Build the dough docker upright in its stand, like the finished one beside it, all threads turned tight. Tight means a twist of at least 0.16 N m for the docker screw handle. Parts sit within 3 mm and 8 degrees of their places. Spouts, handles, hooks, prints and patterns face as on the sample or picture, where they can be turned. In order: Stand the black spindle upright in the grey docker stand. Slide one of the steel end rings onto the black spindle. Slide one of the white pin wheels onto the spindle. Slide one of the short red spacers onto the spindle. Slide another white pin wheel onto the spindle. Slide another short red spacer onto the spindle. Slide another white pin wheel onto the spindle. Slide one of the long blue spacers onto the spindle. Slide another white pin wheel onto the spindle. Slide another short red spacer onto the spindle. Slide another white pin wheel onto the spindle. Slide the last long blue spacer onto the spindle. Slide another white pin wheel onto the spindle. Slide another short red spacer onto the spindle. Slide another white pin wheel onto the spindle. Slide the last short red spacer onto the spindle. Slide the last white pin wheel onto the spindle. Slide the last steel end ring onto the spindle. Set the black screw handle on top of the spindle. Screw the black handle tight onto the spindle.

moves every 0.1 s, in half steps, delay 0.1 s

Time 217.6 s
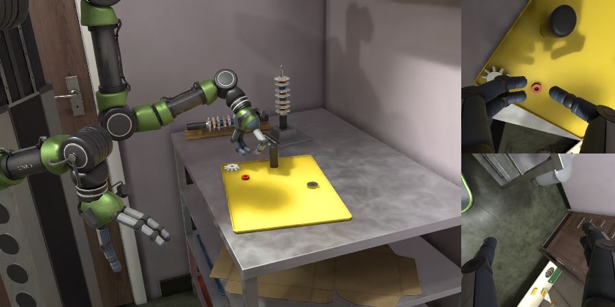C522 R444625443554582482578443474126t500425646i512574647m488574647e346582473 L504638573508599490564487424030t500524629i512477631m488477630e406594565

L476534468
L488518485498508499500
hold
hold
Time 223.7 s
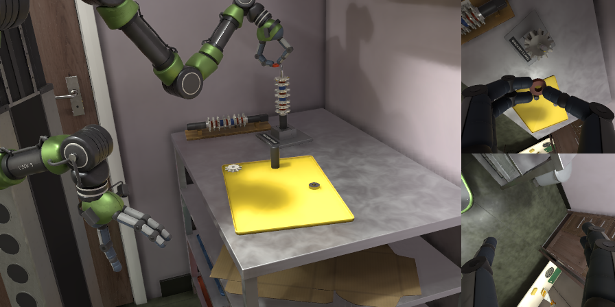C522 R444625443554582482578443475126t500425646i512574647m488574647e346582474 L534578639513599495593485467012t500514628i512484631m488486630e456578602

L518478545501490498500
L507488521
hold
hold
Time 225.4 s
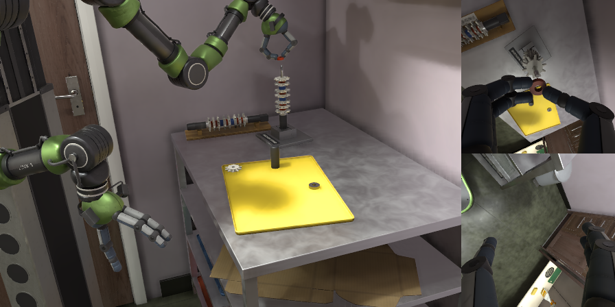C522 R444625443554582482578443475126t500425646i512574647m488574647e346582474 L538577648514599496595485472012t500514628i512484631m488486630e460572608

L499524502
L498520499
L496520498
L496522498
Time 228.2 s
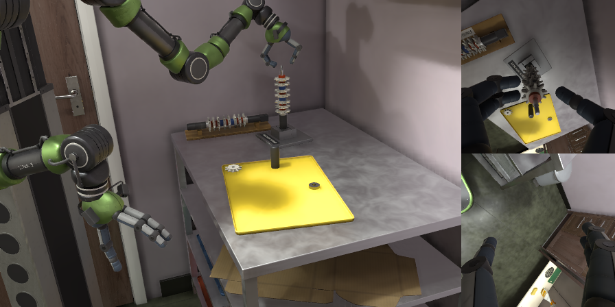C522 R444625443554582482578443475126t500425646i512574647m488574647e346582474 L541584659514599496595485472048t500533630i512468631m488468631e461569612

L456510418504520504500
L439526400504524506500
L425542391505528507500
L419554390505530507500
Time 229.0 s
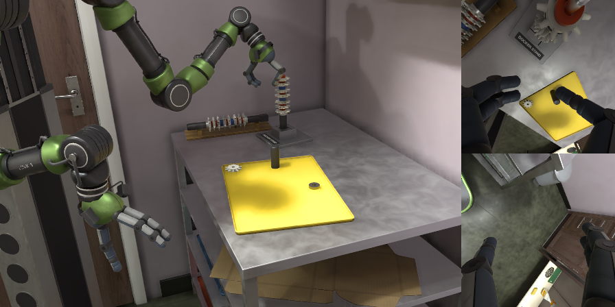C522 R444625443554582482578443475126t500425646i512574647m488574647e346582473 L520598628506600499583494445048t500533630i512468631m488468631e444587591

L414580403504532509500
L415584406504530509500
L418588409504530509500
L419592412505530507500
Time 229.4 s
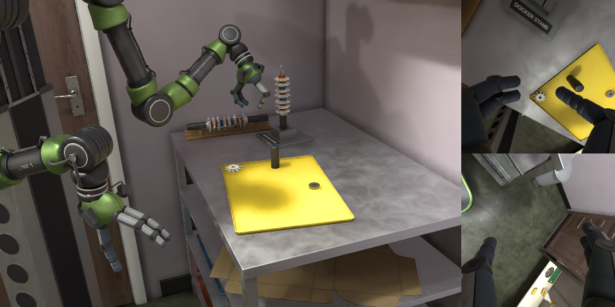C522 R444625443554582482578443475126t500425646i512574647m488574647e346582473 L506612613502600502573500431048t500533630i512468631m488468631e430593578

L421596417505530507500
L423602421505530507500
L430604429505530507500
L438604437505528507500
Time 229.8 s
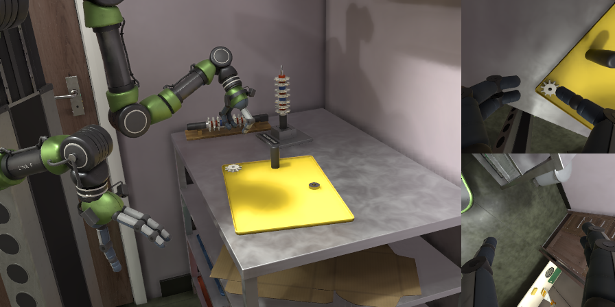C522 R444625443554582482578443474126t500425646i512574647m488574647e346582473 L494628600498600505560505420048t500533630i512468631m488468631e415595567

L450592452504524506500
L463570466504518506500
L477546479503512504500
hold
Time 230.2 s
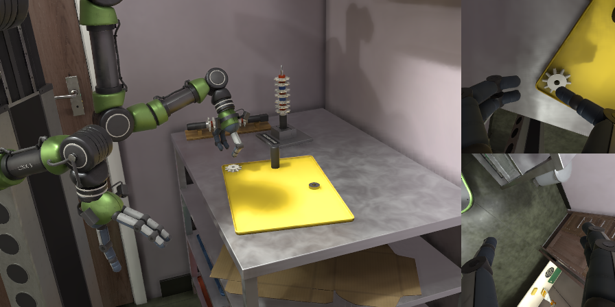C522 R444625443554582482578443474126t500425646i512574647m488574647e346582474 L487641594496600508550509414048t500533630i512468631m488468631e407594563

hold
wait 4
L500500500
L502500501
hold
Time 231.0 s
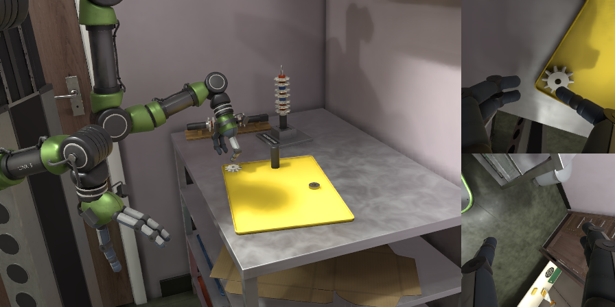C522 R444625443554582482578443474126t500425646i512574647m488574647e346582474 L487642593495600508549509413048t500533630i512468631m488468631e406594562

hold
hold
hold
L499508502
L499516502
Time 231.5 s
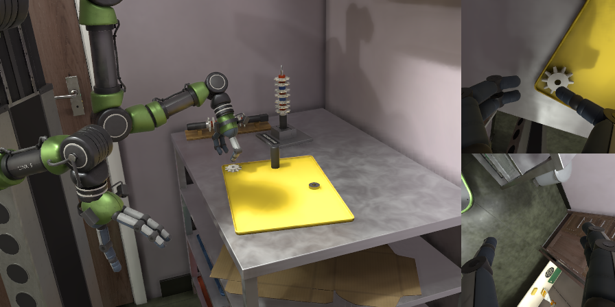C522 R444625443554582482578443474126t500425646i512574647m488574647e346582474 L487642593495600508549509413048t500533630i512468631m488468631e406594563

L499524502
L499526502
L500526500
L498522499
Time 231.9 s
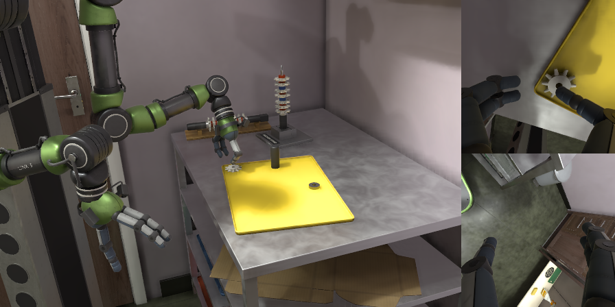C522 R444625443554582482578443474126t500425646i512574647m488574647e346582474 L487646594495600508549509413048t500533630i512468631m488468631e406594562

L500514496
L502508492
L505508485
L510506480t500503501
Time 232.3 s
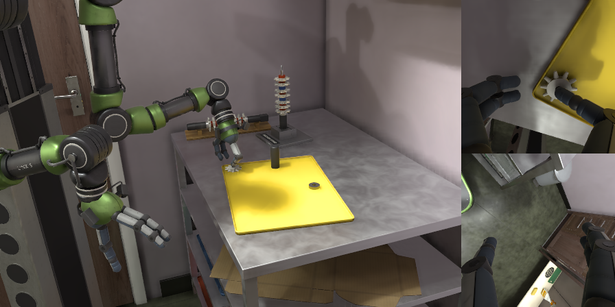C522 R444625443554582482578443474126t500425646i512574647m488574647e346582474 L487647593496600508549509413046t500531628i512468631m488468631e406594562

L513506475t500503502
L513506473t500504502
L513506473
L513506475t500505503
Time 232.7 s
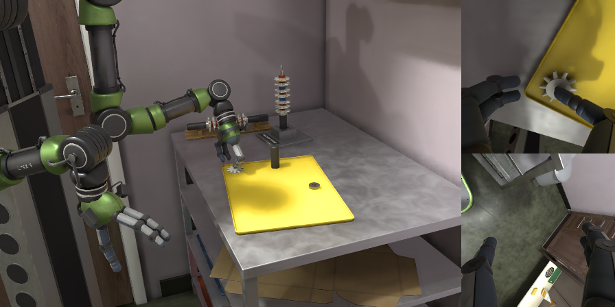C522 R444625443554582482578443474126t500425646i512574647m488574647e346582474 L490647589496600508549508413045t500530628i512468631m488468631e406594563

L511506479t500506503
L507504481
L504500488t500507503
L502494492
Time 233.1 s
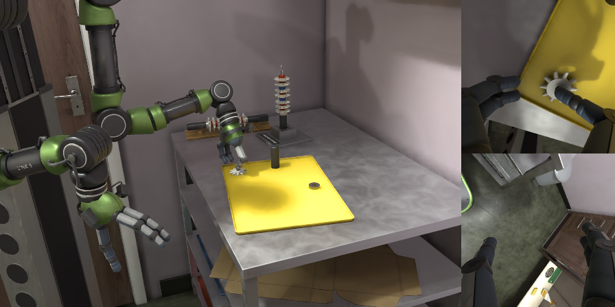C522 R443625443554582482578443474126t500425646i512574647m488574647e346582474 L491647586496600507549508413046t500532629i512468631m488468631e406594564

L504488493498496499500
L508484488496492498500
L517484479493484496500t500500501
L523486471490478493500t500497499
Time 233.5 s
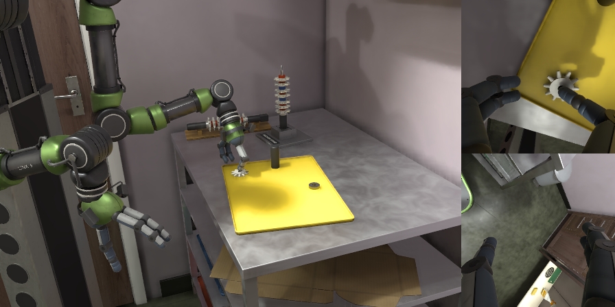C522 R444625443554582482578443474126t500425646i512574647m488574647e346582474 L492646585496600506551507414052t500537631i512468631m488468631e406594564

L523490471490478493500t500496498
L517492475492482494500
L510494485495488497500t500498499
hold
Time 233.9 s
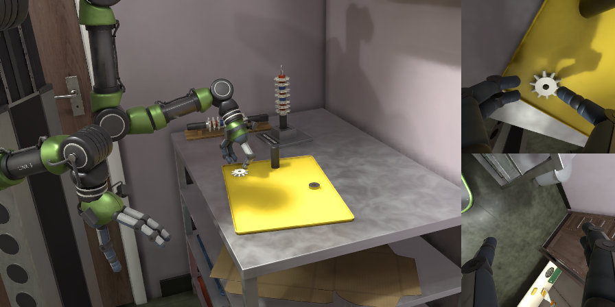C522 R444625443554582482578443474126t500425646i512574647m488574647e346582474 L496644580499600501561501421048t500534630i512468631m488468631e405594564

hold
hold
hold
L500508496
L502518492500502500500
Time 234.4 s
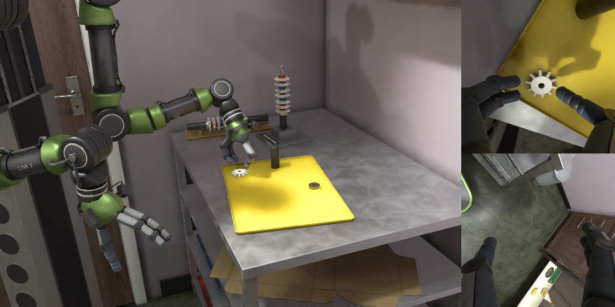C522 R444625443554582482578443474126t500425646i512574647m488574647e346582474 L497644580499600500562500422048t500533630i512468631m488468631e405594564

L502526492
L501526494
L500524496499502497500
L499522497m500501500
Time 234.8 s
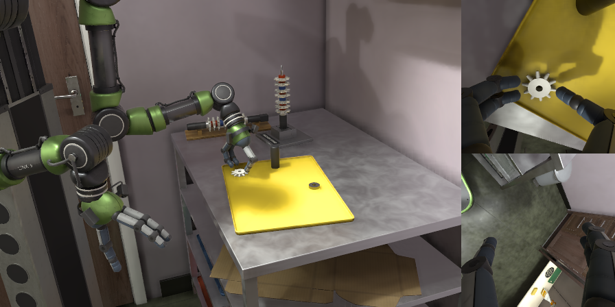C522 R444625443554582482578443474126t500425646i512574647m488574647e346582474 L497647579499600500562501421048t500533630i512468631m488468631e405594564

L498516499t500499500i500501500
L498512499500500500500t500496500i500504500m500504500
Lt500488500i500512500m500512500
L500504500t500488500i500512500m500512500
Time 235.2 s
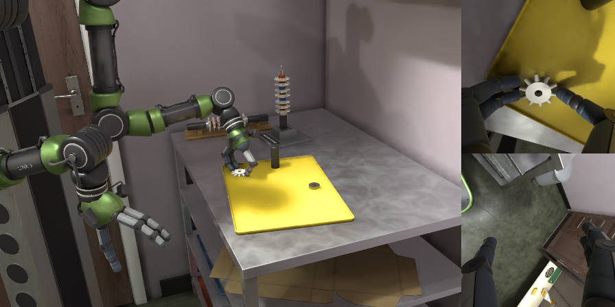C522 R444625443554582482578443474126t500425646i512574647m488574647e346582474 L497650578500600500561500421044t500532630i512470631m488470631e405594564

Lt500488500i500511500m500511500
Lt500500499i500500499m500499499
Lt500499497i500501497m500500498
hold
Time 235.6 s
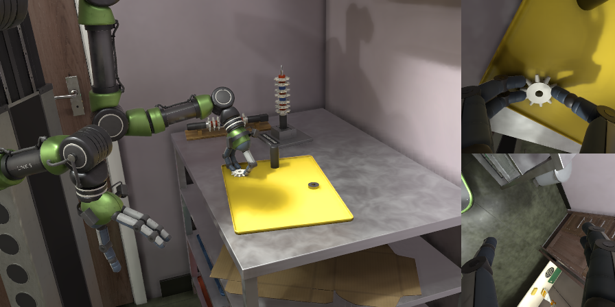C522 R443625443554582482578443474126t500425646i512574647m488574647e346582474 L497650578500600500561500421035t500527630i512475632m488476631e405594564

Lm500500499
Lt500496499i500503499m500502500
hold
L498498499
L498492499
L500484500
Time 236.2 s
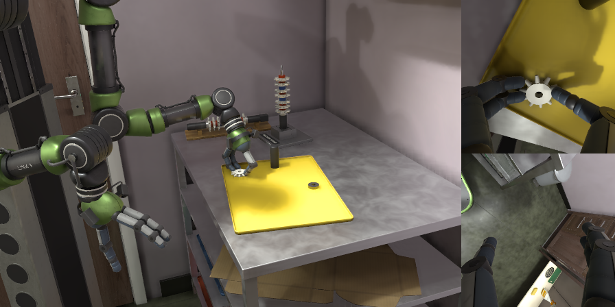C522 R444625443554582482578443474126t500425646i512574647m488574647e346582474 L497650578500600500561500421035t500527628i512474630m488475630e405594564

L502470505500498500500
L504456509500494500500i500503499m500502499
L510436521500488500500t500497499i500504499m500503499
L520414535500482500500t500496499
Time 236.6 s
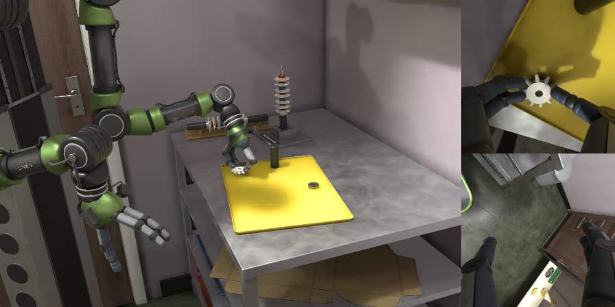C522 R444625443554582482578443474126t500425646i512574647m488574647e346582474 L497647579500600500562500422033t500525628i512475630m488476630e405594564

L528396550500478500500t500495499i500505499m500504499
L536388565500474500500
L539386573500474500500t500494498
L543388580500472500500i500506498
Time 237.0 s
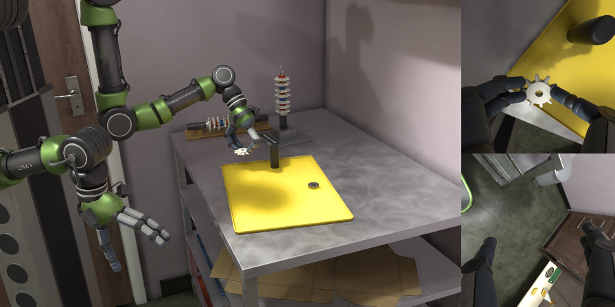C522 R444625443554582482578443474126t500425646i512574647m488574647e346582474 L502629587500600500572500430032t500525629i512475630m488477631e414595567

L545392583502472501500
L548394587502472501500
L550396588500472500500
L551398590500472500500
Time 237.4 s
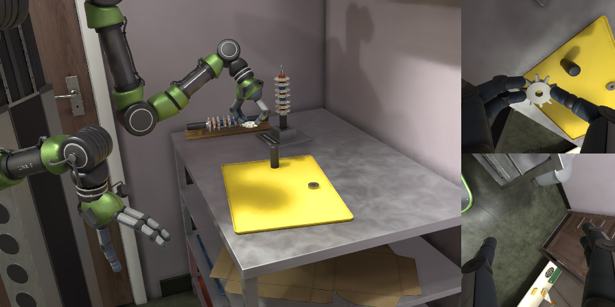C522 R444625443554582482578443474126t500425646i512574647m488574647e346582474 L510612601500600500582500442032t500525629i512475630m488477631e429593575

L552402593500472500500
L553404596502472501500
L554406597502472501500
L555408599500472500500
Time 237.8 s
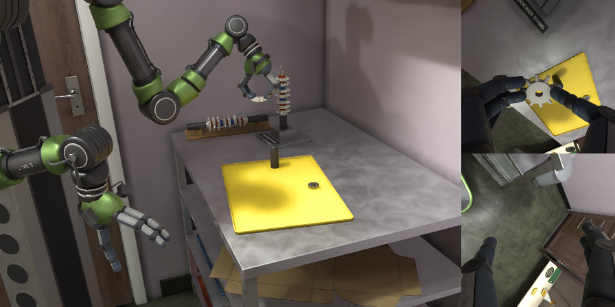C522 R444625443554582482578443475126t500425646i512574647m488574647e346582474 L518597616500600500590500456032t500525629i512475630m488477631e444588587

L557412600500472500500
L556416602500472500500
L556424602501474498500
L553434599501476498500
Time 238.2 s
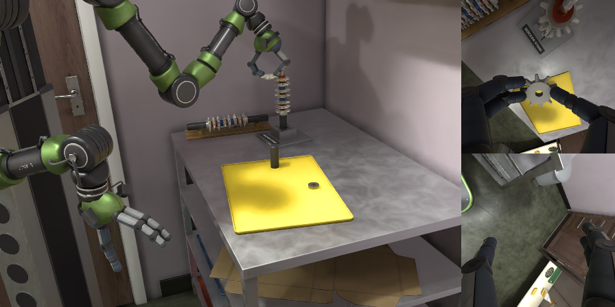C522 R444625443554582482578443475126t500425646i512574647m488574647e346582474 L528583632499600499595500470032t500525629i512475630m488477631e458578599

L545450583503480499500
L533464564503484499500
L521478538
L509488518
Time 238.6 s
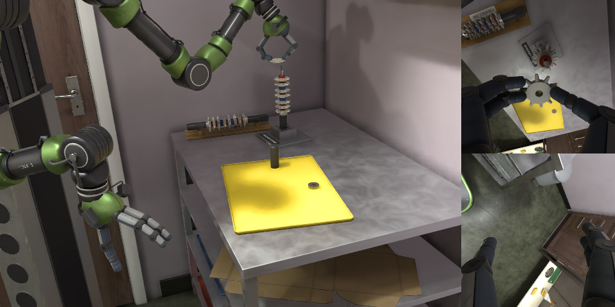C522 R444625443554582482578443475126t500425646i512574647m488574647e346582474 L535576645499600500598500481032t500525629i512475630m488477631e464571607

hold
hold
hold
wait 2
L496496498
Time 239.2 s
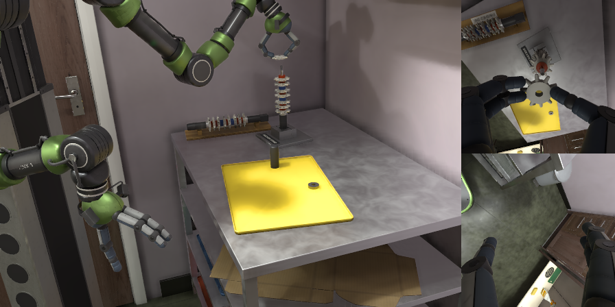C522 R444625443554582482578443475126t500425646i512574647m488574647e346582474 L536575647500600500598500482032t500525629i512475630m488477631e465570607

hold
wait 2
L505506512
L511516523
L511524523t500495498m500504498
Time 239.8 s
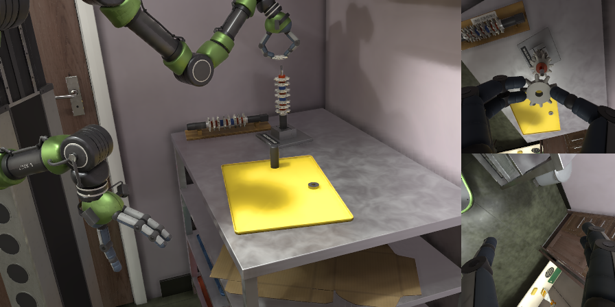C522 R444625443554582482578443475126t500425646i512574647m488574647e346582474 L537576649500600500598500482032t500525629i512475630m488477631e465570608

L506526514500502500500
L502524505
L498524499
L496526498
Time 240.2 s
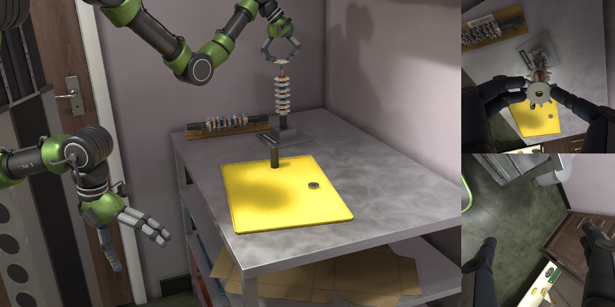C522 R444625443554582482578443475126t500425646i512574647m488574647e346582474 L538580651500600500598500481032t500525629i512475630m488477631e464570608

L496530498
L496536498
L496540498
L498536499
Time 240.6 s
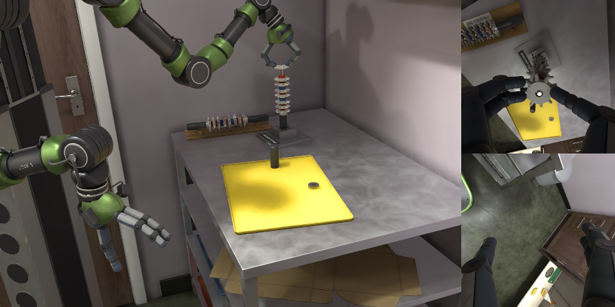C522 R444625443554582482578443475126t500425646i512574647m488574647e346582474 L538586651500600500598500481032t500525629i512475630m488477631e463572606

L498528499t500496499i500505499
L499516497t500499500i500502500m500501500
L499508497t500501500i500499500m500499500
Lt500502500i500498500m500497500
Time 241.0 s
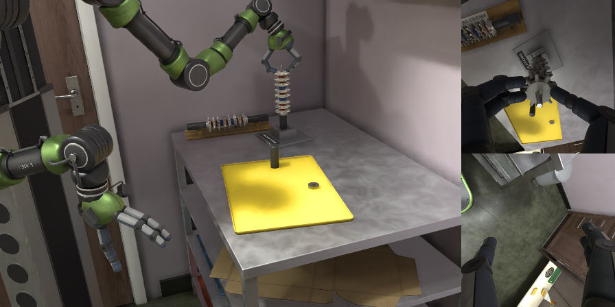C522 R444625443554582482578443475126t500425646i512574647m488574647e346582474 L538590651500600500598500481032t500525629i512475631m488477631e462573606

Lt500504500i500496500m500496500
Lt500505500i500495500m500495500
Lt500507501i500494500m500493500
Lt500505500i500496500
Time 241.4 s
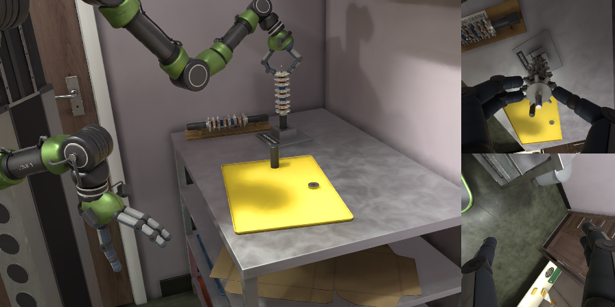C522 R444625443554582482578443475126t500425646i512574647m488574647e346582474 L538590651500600500598500481040t500529629i512471631m488473631e461573605

Lt500503500
hold
L496494498
L498486499
L500474504t500496500i500504500m500504500
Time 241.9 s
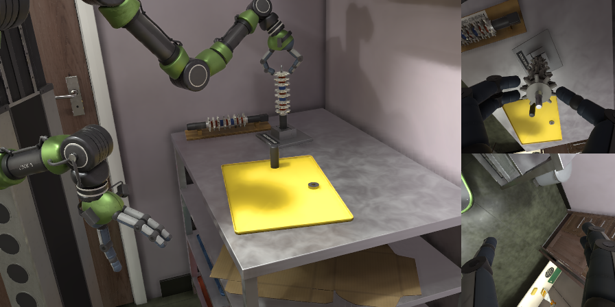C522 R444625443554582482578443475126t500425646i512574647m488574647e346582474 L538590650500600500598500481048t500533629i512468631m488468631e462573605

L504466527t500495500i500505500m500505500
L507464548i500505500
L509468563t500499500i500501500m500501500
L509472558t500496499i500503499m500503499
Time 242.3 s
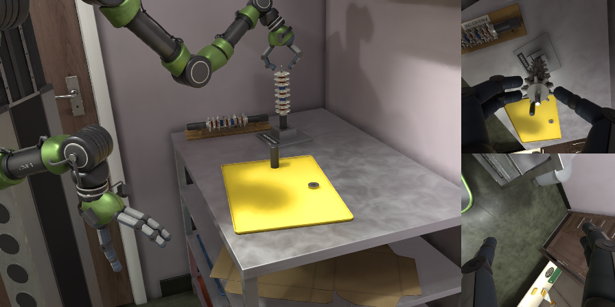C522 R444625443554582482578443475126t500425646i512574647m488574647e346582474 L539586654500600500598500481040t500529629i512472631m488472631e463570608

L507482535t500499500i500501500m500501500
L505490503501502498500t500496499i500503499m500503499
L505500460t500500501i500500501m500501500
L505506424499504497500
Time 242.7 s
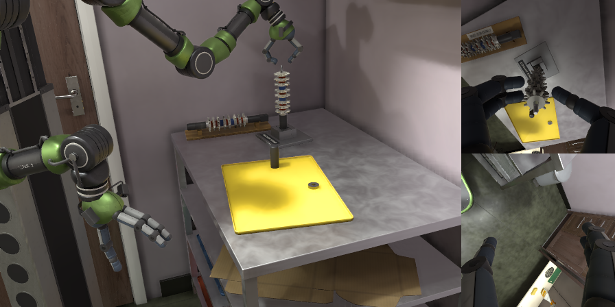C522 R444625443554582482578443475126t500425646i512574647m488574647e346582474 L541583660500600500598500481035t500527629i512474630m488474630e466566612

L506518391499506497500
L505528370498506495500
L506538360498508495500
L507544358498508495500i500500499
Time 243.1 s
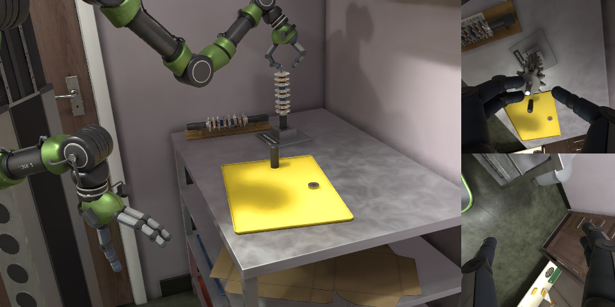C522 R444625443554582482578443474126t500425646i512574647m488574647e346582474 L542585647501600500598499478036t500527630i512474631m488474630e464572605

L506548360497508496500
L508554360497508496500
L507558362497508496500
L506562364498508495500
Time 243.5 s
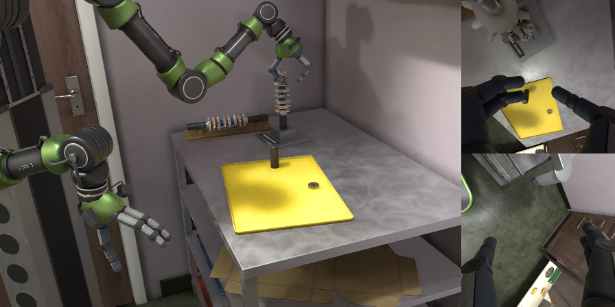C522 R444625443554582482578443475126t500425646i512574647m488574647e346582474 L544594621504600499596496473036t500527630i512474630m488474630e457582589

L505564366498508495500
L507568367498508495500
L506570369497508496500
L506572369497508496500
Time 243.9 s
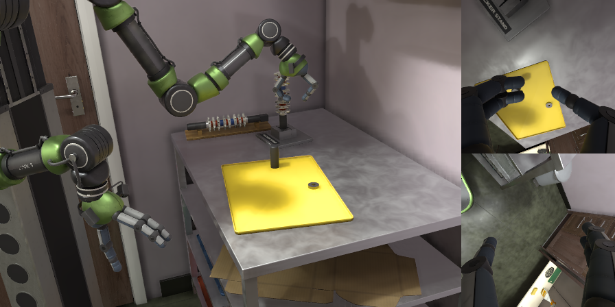C522 R444625443554582482578443475126t500425646i512574647m488574647e346582473 L546605600506600498595493469036t500527630i512474630m488474630e451587579

L507576371498506495500
L506578373498506495500
L505580375498508495500
L506582377498508495500
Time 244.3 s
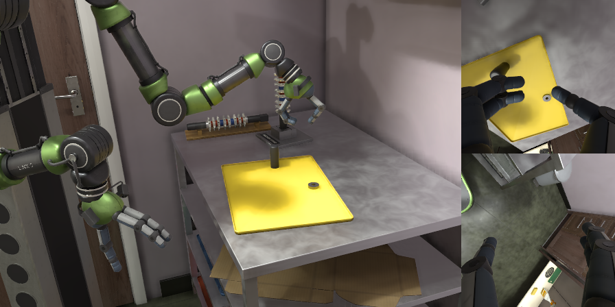C522 R444625443554582482578443474126t500425646i512574647m488574647e346582474 L547618579508600497594491466036t500527630i512474630m488474630e444590572

L506586377498508495500
L506588382498508495500
L504588390498508495500
L503584405498506495500
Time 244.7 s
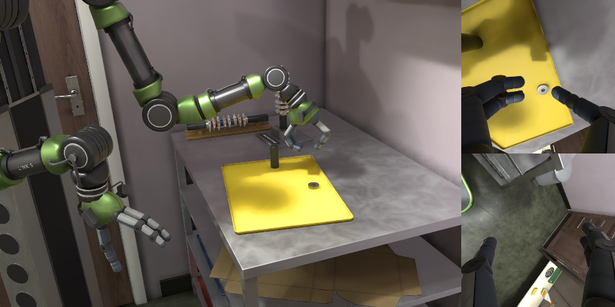C522 R444625443554582482578443474126t500425646i512574647m488574647e346582473 L549630562510599496592489462036t500527630i512474630m488474630e442591568

L503568428
L501550449497504496500
L501528471
hold
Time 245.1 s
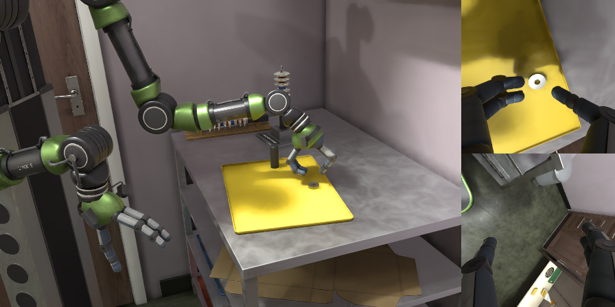C522 R444625443554582482578443474126t500425646i512574647m488574647e346582474 L549642549512599495591487460036t500527630i512474630m488474630e441591565

hold
hold
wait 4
L498498504
hold
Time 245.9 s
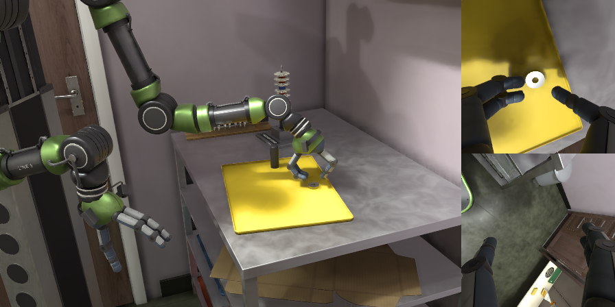C522 R444625443554582482578443474126t500425646i512574647m488574647e346582474 L550644547513599494590486459036t500527630i512474630m488474630e441591565

hold
hold
hold
L498508499
L498518499
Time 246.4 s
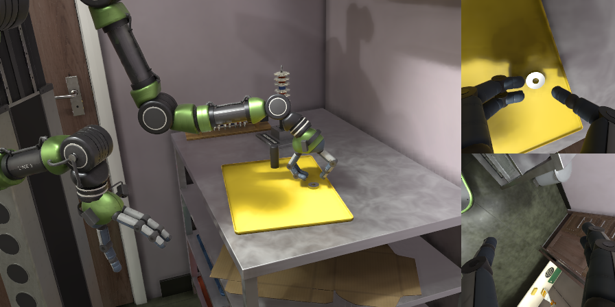C522 R444625443554582482578443474126t500425646i512574647m488574647e346582474 L550644547513599494590486459036t500527630i512474630m488474630e441591565

L498526499
L497528501
L499526502
L499522502
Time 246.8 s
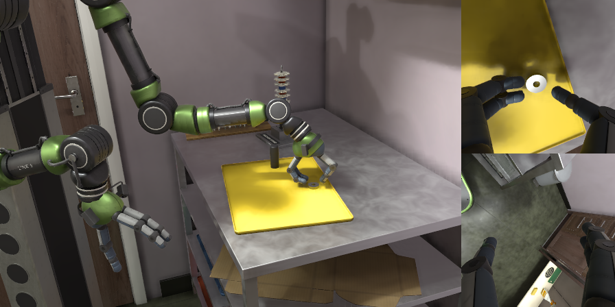C522 R444625443554582482578443474126t500425646i512574647m488574647e346582474 L550648547513599494590486459036t500527630i512474630m488474630e441591565

L500514500
L498506499
hold
Lt500495500i500504501m500504501
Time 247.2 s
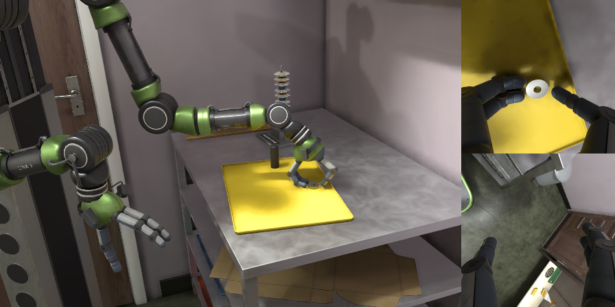C522 R444625443554582482578443474126t500425646i512574647m488574647e346582474 L550650547513599494590486459036t500527630i512474630m488474630e441591565

Lt500488500i500511501m500511501
Li500511501m500511501
Lt500499499i500501500m500501500
Lt500498497i500500498m500501498
